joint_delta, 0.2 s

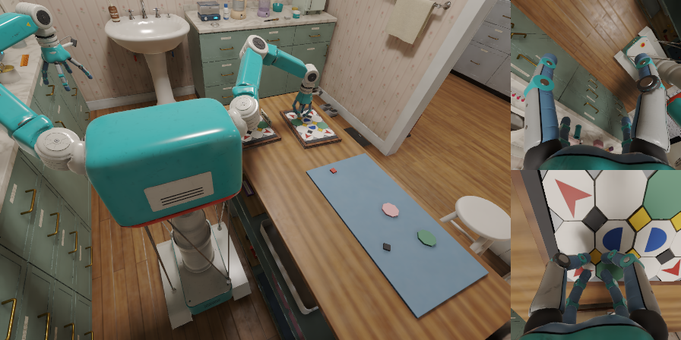R joints 107 45 124 92 70 67 -56, 269 -681 51, -1 1 -100, -64 77 1, 25, tips 0 -19 123, 19 0 123, 0 19 123, -19 0 123. L joints 119 66 -93 83 -61 97 -49, 499 282 273, 0 0 -100, 0 -100 0, 126, tips 0 73 123, 73 0 123, 0 -73 123, -73 0 123. Torso joints 340. Base. Camera -598 10 768, 60 -32 -74, -41 -91 6

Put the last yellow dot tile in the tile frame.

R515501481507490510496510t500491500i509500500m500509500r491500500 B500500500
